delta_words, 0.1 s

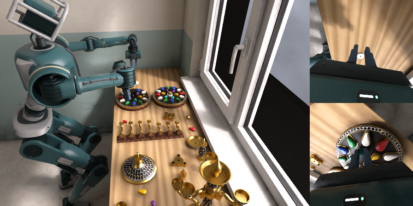R -165 769 1153, 18 97 -14, -76 23 60, 14. L -151 723 1499, 1 100 0, 100 -1 1, 21. Base. Camera 1505, 0 57 82, 100 0 0

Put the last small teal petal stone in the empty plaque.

R near 1 tipaway 0 close 6 L right 0 B500500500
